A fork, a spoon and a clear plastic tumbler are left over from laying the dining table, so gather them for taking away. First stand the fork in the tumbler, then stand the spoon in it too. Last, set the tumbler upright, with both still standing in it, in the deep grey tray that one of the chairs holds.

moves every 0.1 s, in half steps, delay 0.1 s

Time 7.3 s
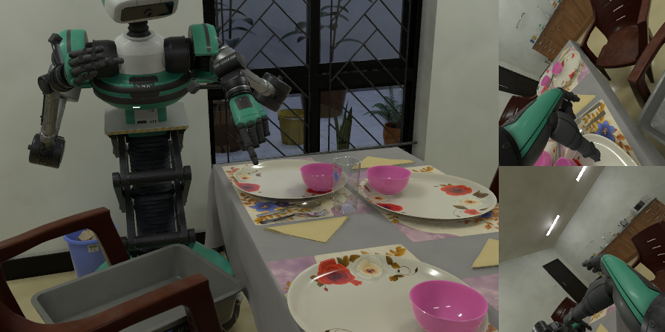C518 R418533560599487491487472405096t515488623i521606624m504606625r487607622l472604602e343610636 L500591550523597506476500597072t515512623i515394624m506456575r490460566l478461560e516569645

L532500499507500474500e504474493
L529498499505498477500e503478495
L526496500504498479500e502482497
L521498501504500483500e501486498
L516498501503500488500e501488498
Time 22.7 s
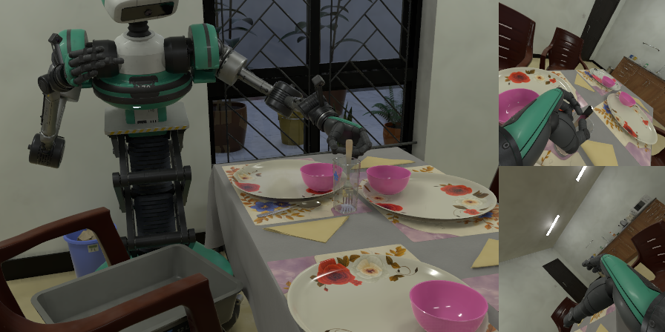C518 R418533560599487491487472405096t515488623i521606624m504606625r487607622l472604602e343610636 L556593545480548415402497522002t519464606i518439607m506455563r490457556l478458550e527583674

Lt500502500
Lt500503500m500501504r500501502l500501501
Lt499503500m500501506r500502506l501502505
Lm500500506r500501505l501501504
L500496504t499502500i499499500m500500506r500501503l501501506
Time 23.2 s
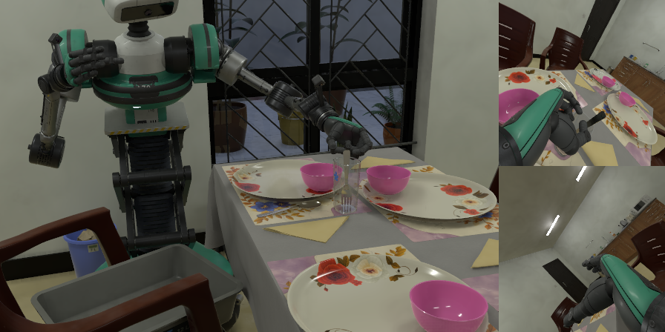C518 R418533560599487491487472405096t515488623i521606624m504606625r487607622l472604602e343610636 L556593545480548415402497522006t518468606i518437607m506455568r490459560l478460554e527583674

L502490511m500501505r500500502
L506480520t500502500m500501504r500500502l500501504e517484522
L507472530r500500502l500500502
L506468535506504494500t500501501r500500502
L507464533513510487500m500500501r500500502
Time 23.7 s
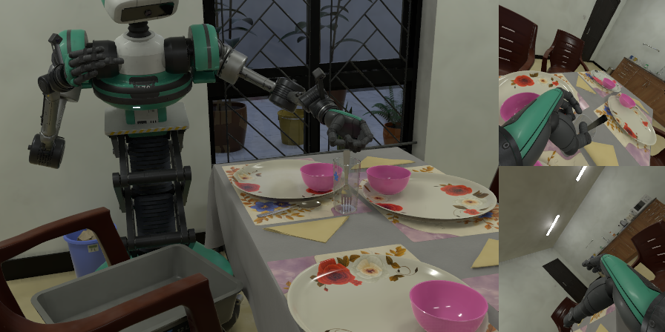C518 R418533560599487491487471405096t515488623i521606624m504606625r487607622l472604602e343610636 L557587551480550416403498523008t517470606i518436608m506457574r490459564l478461559e531579680

L503466528519514481500r500500502
L491476518523516479500
L477488507526516478500t500501500i500499500r500501501
L463500495524516477500
L455506488524516477500
